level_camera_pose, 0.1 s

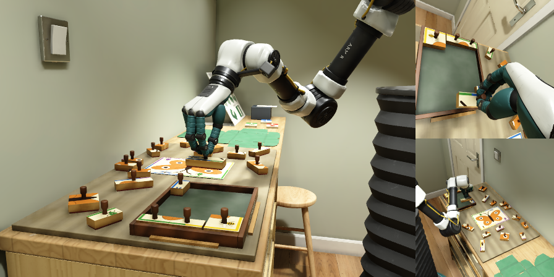R -1 164 743, -1 100 0, -72 -1 -69, 3, tips 15 38 124, 24 56 125, 6 55 125, -10 43 56, -22 42 51. Base. Camera 277, 0 19 98, 100 -1 0
R500541436499600500428499431003t500500500i500500500m500500500r500500500l500500500 B500500500

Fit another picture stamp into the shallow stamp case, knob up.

R495541430498600501407499464000t501509497i499494498m500497499r500499500l501499501
